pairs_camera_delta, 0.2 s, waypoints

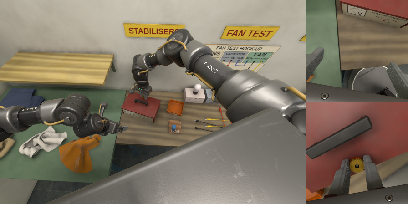R -63 -37 841, 0 55 83, -83 -46 31, 23. L -196 117 628, 14 17 98, 94 27 -18, 110. Base. Head -22 56. Camera 791, 0 -55 -83

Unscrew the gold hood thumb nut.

R: position x=-1 y=+0 z=+0 rotation rx=+0.0 ry=+0.1 rz=+0.2 grip=+15 | L: position x=+0 y=+0 z=+0 | base forward=+0 left=+0 turn_left=+0.0
